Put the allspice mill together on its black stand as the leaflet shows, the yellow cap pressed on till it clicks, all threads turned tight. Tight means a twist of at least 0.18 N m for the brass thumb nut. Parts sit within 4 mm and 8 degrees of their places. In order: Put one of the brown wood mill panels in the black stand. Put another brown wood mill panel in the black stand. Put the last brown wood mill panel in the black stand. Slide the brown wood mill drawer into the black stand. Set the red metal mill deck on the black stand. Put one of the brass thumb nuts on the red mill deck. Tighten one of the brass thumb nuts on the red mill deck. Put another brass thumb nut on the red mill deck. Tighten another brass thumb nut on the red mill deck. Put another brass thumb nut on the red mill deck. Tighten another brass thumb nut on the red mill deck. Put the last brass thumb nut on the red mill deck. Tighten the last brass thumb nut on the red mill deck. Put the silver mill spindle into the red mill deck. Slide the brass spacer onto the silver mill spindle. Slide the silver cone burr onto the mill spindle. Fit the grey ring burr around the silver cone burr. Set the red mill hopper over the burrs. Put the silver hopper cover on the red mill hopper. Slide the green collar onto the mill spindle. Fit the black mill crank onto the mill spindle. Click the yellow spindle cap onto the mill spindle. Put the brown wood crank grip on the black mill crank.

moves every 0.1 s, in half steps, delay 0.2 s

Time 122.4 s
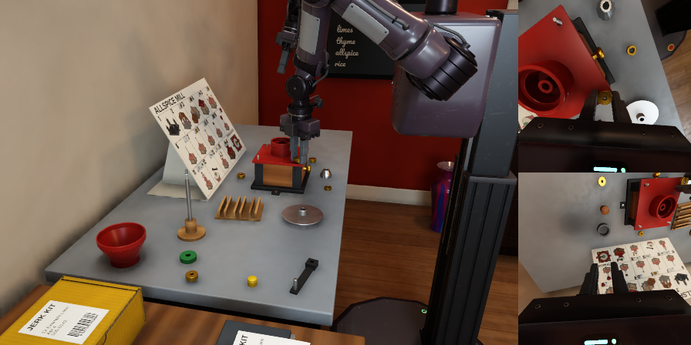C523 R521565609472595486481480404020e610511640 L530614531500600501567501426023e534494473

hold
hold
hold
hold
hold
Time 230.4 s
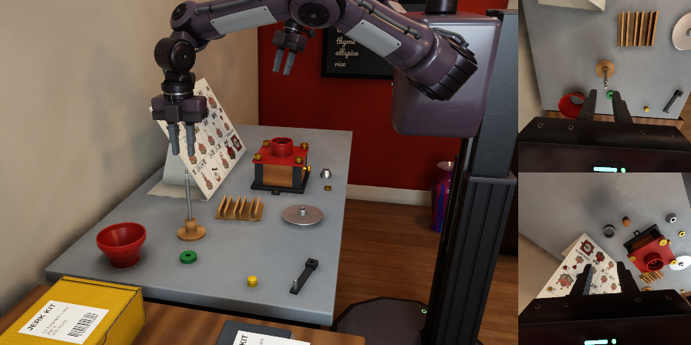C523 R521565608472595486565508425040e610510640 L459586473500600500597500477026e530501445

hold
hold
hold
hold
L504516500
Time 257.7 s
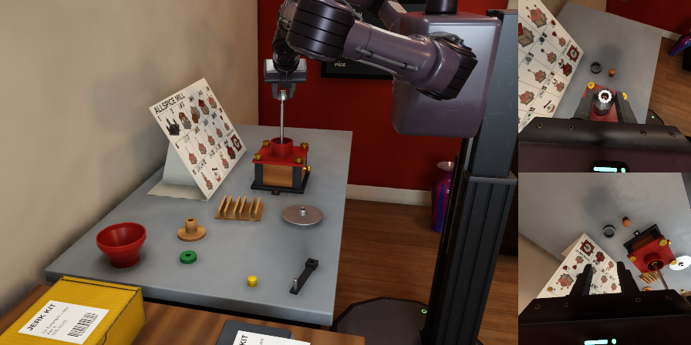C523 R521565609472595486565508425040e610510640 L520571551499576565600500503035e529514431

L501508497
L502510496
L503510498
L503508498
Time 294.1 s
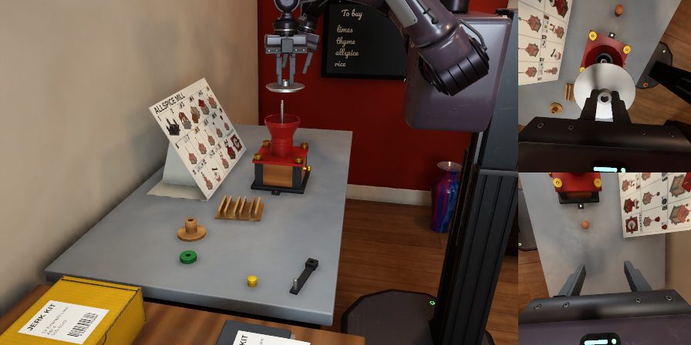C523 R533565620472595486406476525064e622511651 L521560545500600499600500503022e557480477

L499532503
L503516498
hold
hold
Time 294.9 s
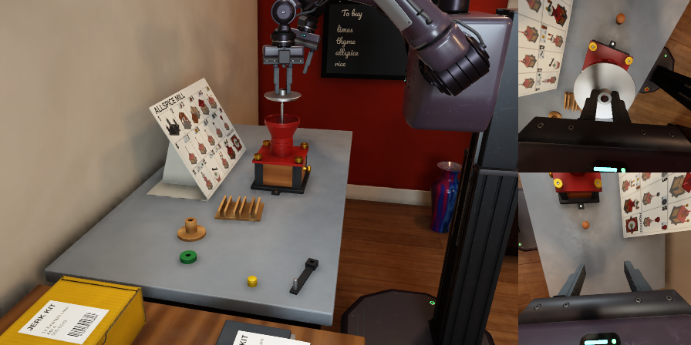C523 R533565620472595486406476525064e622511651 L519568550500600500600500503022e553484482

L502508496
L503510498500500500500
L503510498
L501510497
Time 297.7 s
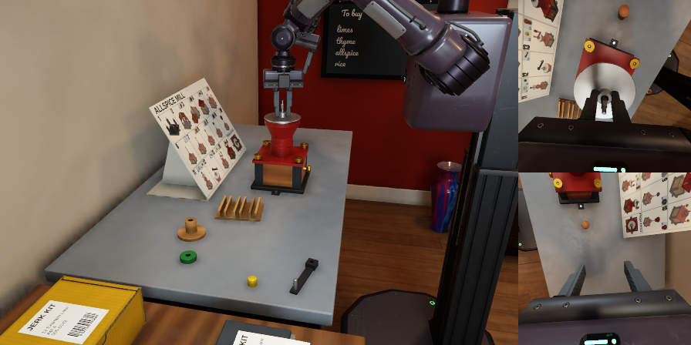C523 R533565620472595486406476525064e622511651 L520585550500600499600500503022e547492482

hold
hold
hold
hold
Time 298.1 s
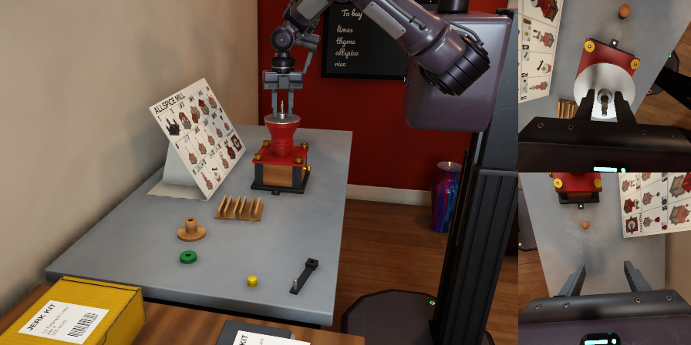C523 R533565620472595486406476525064e622511651 L519586550500600499600500503040e547492482

hold
L503478498500500500516
L502454496
L497430488
L490416476
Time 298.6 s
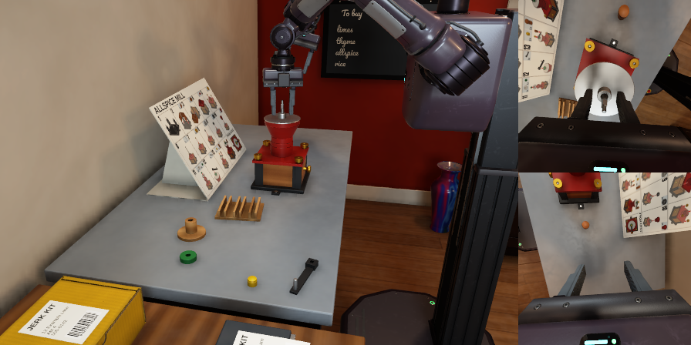C523 R533565620472595486406476525064e622511651 L519581550500600499600500503045e548489482

L476426454
L462452427
L450486408
L446514397
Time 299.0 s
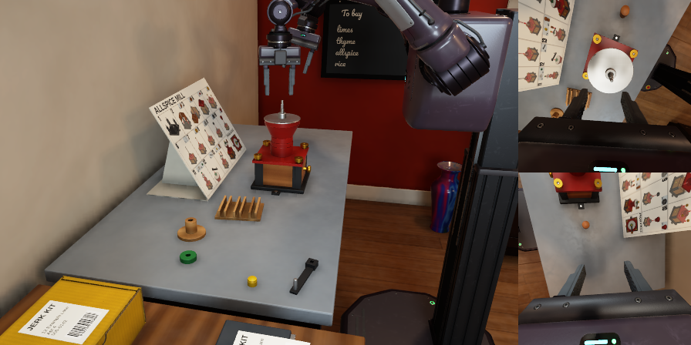C523 R533565620472595486406476525064e622511651 L514566541500600500600500502056e554483475

L445534395
L447544399e480528449
L449548402e477534451
L446548402e474542450
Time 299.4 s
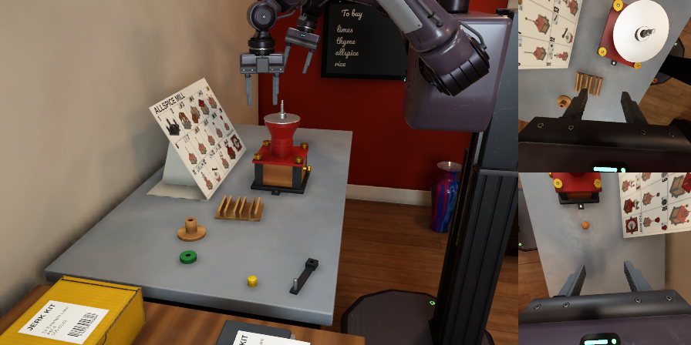C523 R533565620472595486406476525064e622511651 L503571521500600500600500503056e552484465

L447550399e477542455
L448550400e479544459
L447548403e481546465
L448548400e480550468
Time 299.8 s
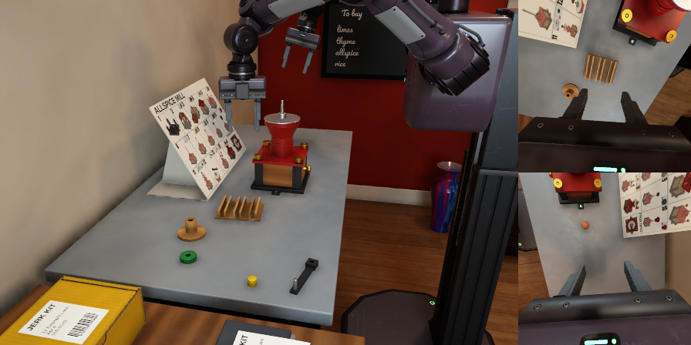C523 R533565620472595486406476525064e622511651 L490584497500600500600500502056e547495450

L448548400e481550474
L447550403e480552482
L447552403e479552489
L448552405e477556498
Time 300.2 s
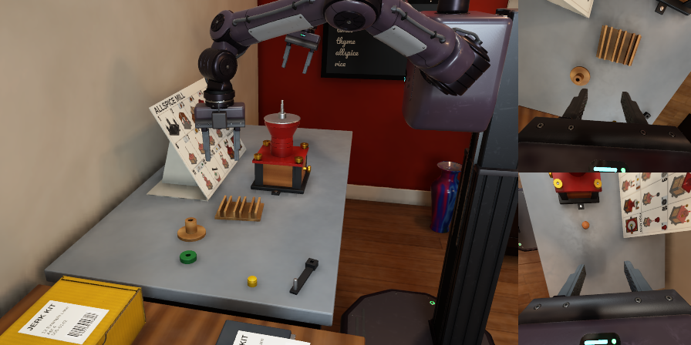C523 R533565620472595486406476525064e622511651 L479593478500600500600500502056e544503445

L453556412e476556507
L458558420e476554517
L466554437e476554522
L475550452501500502500e477558524
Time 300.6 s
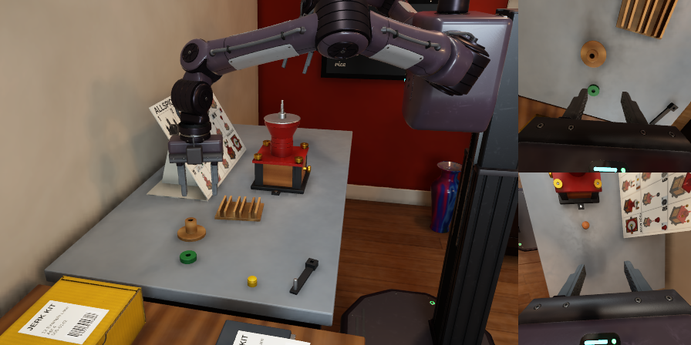C523 R533565619472595486406476525064e622511651 L467607456501600499600499503056e539517444

L481554462
L487558471
L495548484
L500532496
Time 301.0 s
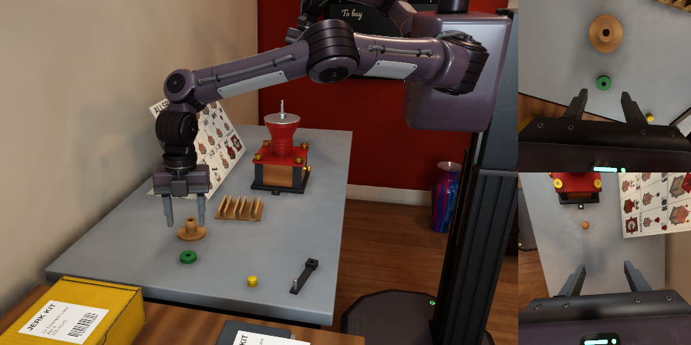C523 R533565619472595486406476525064e622511651 L462618447500600500600500503056e536526446

L502516499
hold
hold
hold
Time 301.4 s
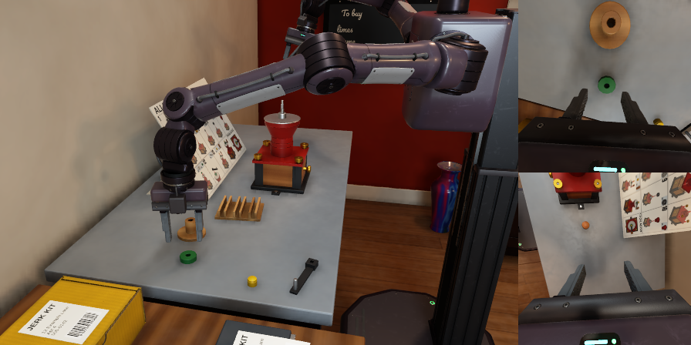C523 R533565619472595486406476525064e622511651 L461625446500600500600500503056e534532448

hold
hold
L507498503
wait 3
L507514500
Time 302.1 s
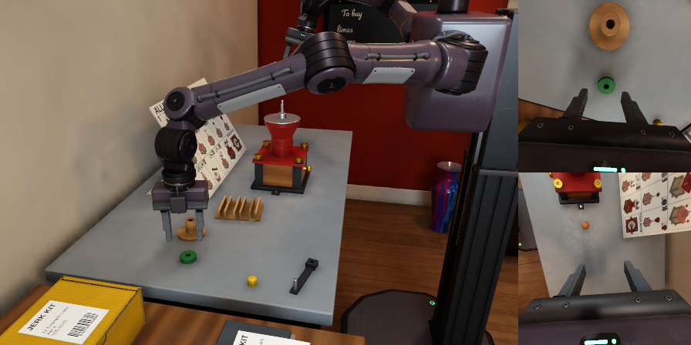C523 R533565620472595486406476525064e622511651 L461625446500600500600500503056e535531448

L509532499
L509544499
L506544499
L504536500
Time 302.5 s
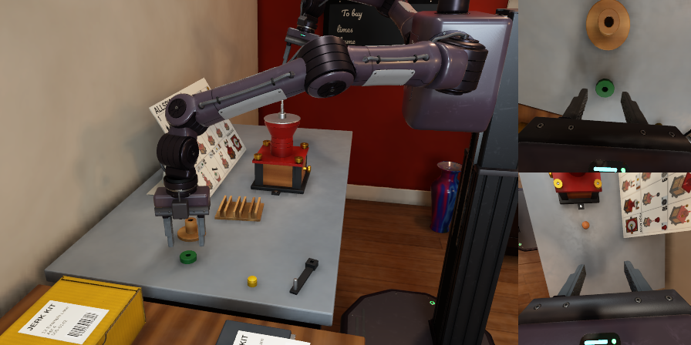C523 R533565620472595486406476525064e622511651 L462629446500600500600500503056e534533447

L503524501
L503512501
hold
hold
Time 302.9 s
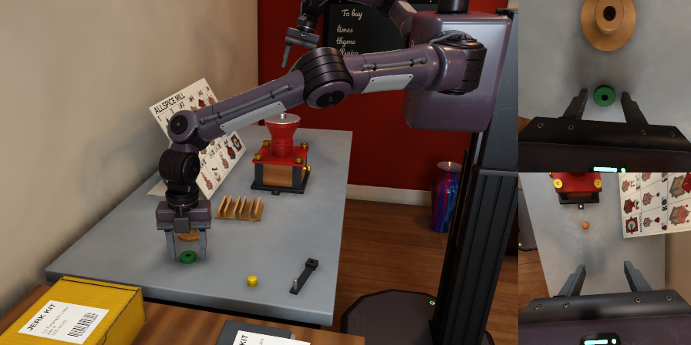C523 R533565620472595486406476525064e622511651 L462637446500600500600500503056e534538449

L504498500500500500460
L504498500500500500460
L504498500500500500460
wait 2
L504498500500500500460
L504498500500500500490
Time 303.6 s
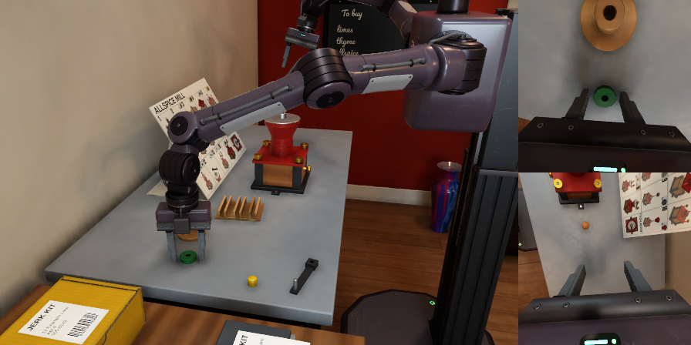C523 R533565620472595486406476525064e622511651 L462637446500600500600500503038e534539449

L504498500500500500490
L504498500500500500490
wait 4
L506478501
L510458508
L521440530
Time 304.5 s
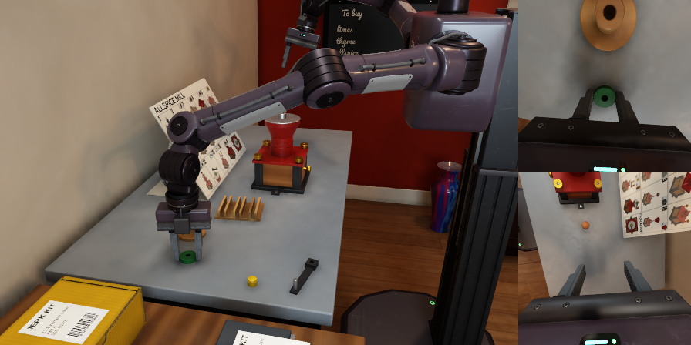C523 R533565620472595486406476525064e622511651 L462637446500600500600500503037e534537449

L535432553e514456470
L544428571e515460472
L549430583
L551432591
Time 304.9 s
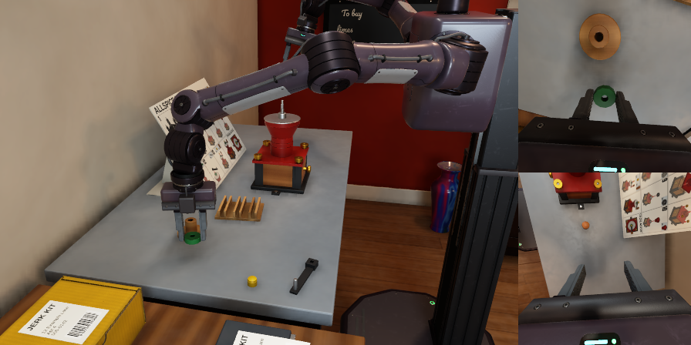C523 R533565619472595486406476525064e622511651 L466625453500600500600500503037e537529443

L555436593e506460506
L555438593
L555438593
L552440592e500458531
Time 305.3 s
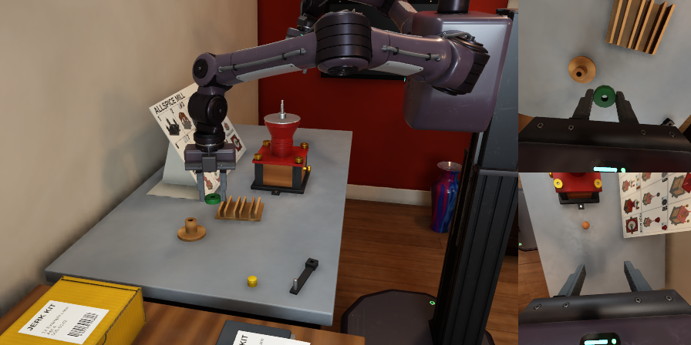C523 R533565620472595486406476525064e622511651 L476611472500600500600500503037e540520439

L552440592e502446541
L554438591e505442546
L555438593e505446551
L554440591e510446558
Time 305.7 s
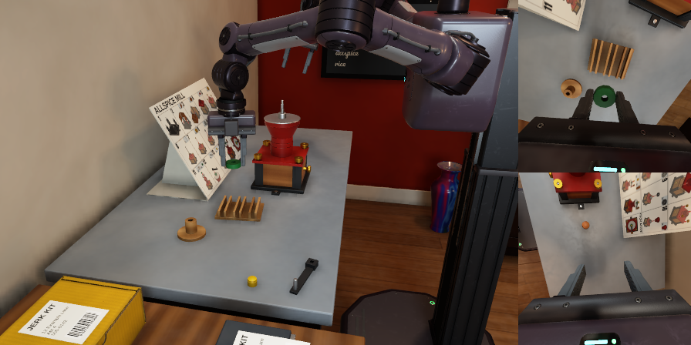C523 R533565620472595486406476525064e622511651 L489596495500600500600500503037e542507446

L554440591e511452559
L552438592e516452563
L552440592e518454567
L554440591e524454570
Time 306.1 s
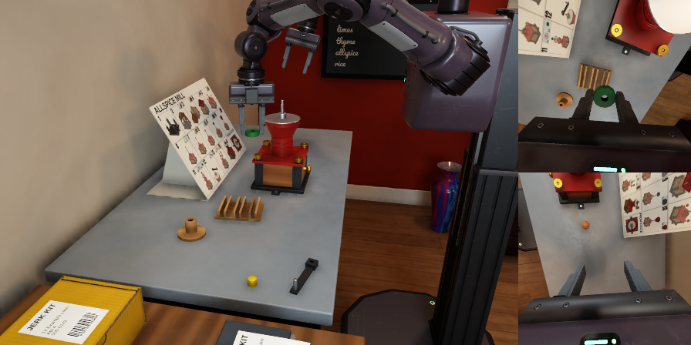C523 R533565620472595486406476525064e622511651 L499584513500600500600500503037e544498455

L553444590e524464570
L550452584e526470569
L545462576e525474564
L539482563e515488554
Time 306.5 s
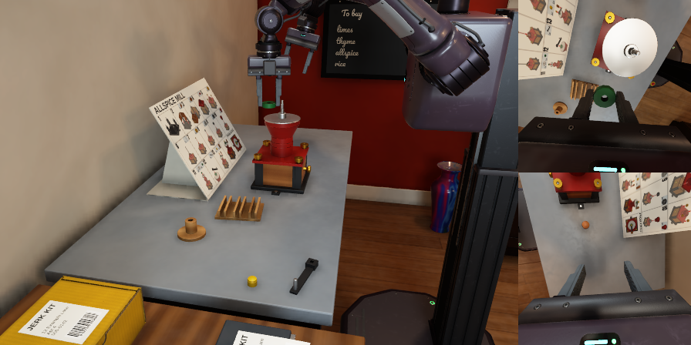C523 R533565620472595486406476525064e622511651 L511571534500600500600500503037e549488469

L530502549
L517520524
L506526506
L501518497
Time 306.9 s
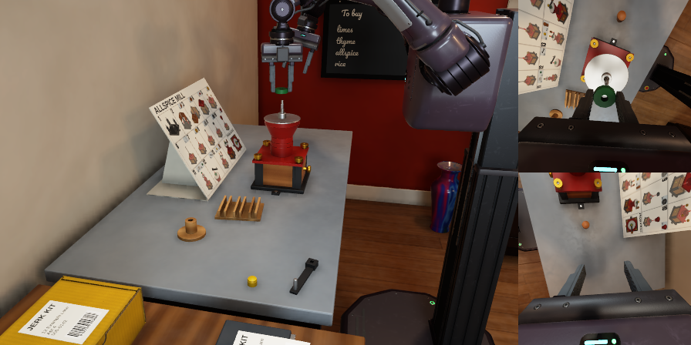C523 R533565620472595486406476525064e622511651 L519568550500600500600500502037e552485481

hold
hold
hold
hold
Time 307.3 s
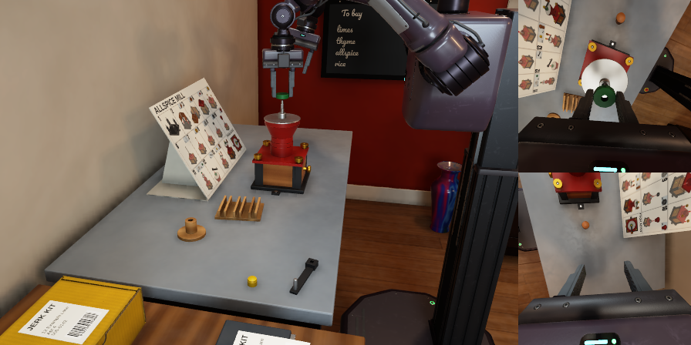C523 R533565620472595486406476525064e622511651 L519571550500600500600500503037e551487481

hold
L500500493
hold
hold
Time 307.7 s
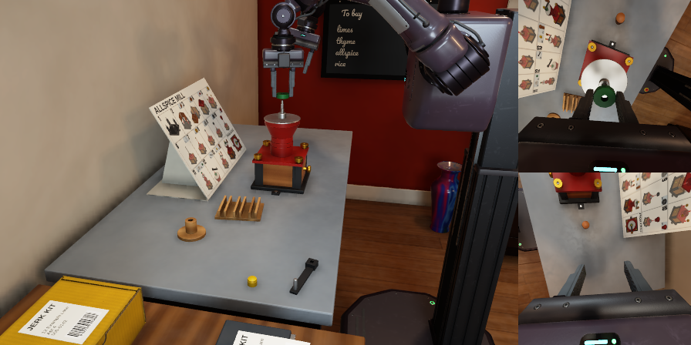C523 R533565620472595486406476525064e622511651 L519571550500600500600500502037e551487481

hold
L502500499
L502502499
L502506499
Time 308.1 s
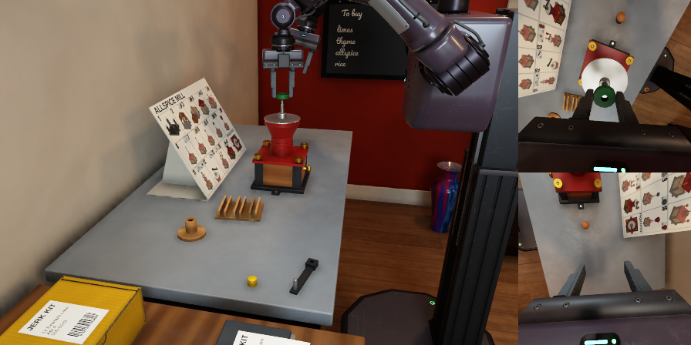C523 R533565620472595486406476525064e622511651 L519571550500600500600500503037e551487481

L503508498
L502510496
L502510496
L502508496
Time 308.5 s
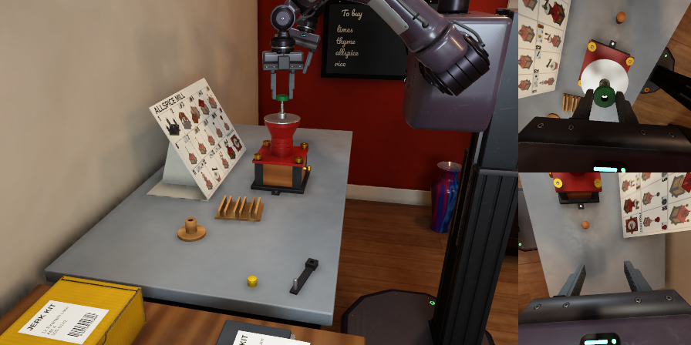C523 R533565620472595486406476525064e622511651 L519573550500600500600500502037e550487481

L502508499
L502508499
L501508497
L502510496
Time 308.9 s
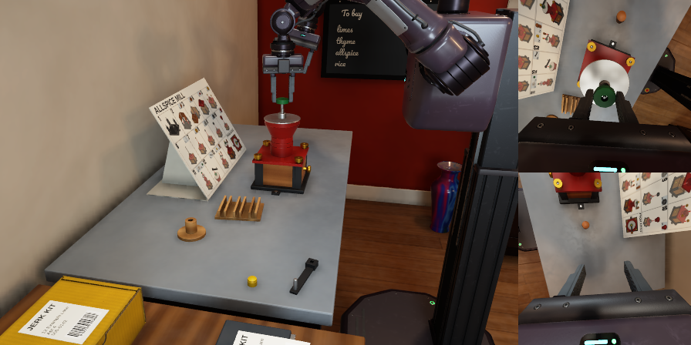C523 R533565620472595486406476525064e622511651 L519575550500600500600500502037e549488481

L502510496
L502508496
L503508498
L503508498
